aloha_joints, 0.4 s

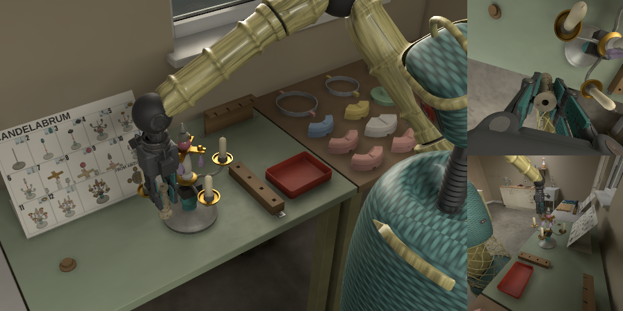R joints 135 2 57 98 -43 -62 82, 620 199 230, 0 0 -100, -19 -98 0, 25. Torso joints 520. Camera -168 734 1062, 57 -56 -61, -71 -71 -1
[2.354, 0.030, 1.003, 1.719, -0.759, -1.090, 1.429, 0.22, 0.520]

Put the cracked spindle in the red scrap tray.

[2.451, 0.188, 1.024, 1.770, -0.722, -1.216, 1.355, 0.19, 0.519]
